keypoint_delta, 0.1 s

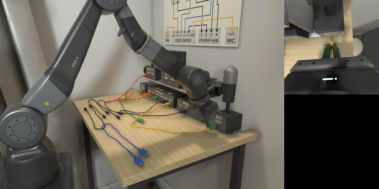R 255 339 737, 41 89 20, 45 0 -89, 10. Base. Camera 375, -1 27 96, 100 3 0

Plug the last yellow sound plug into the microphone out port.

R505501502506499492497499510
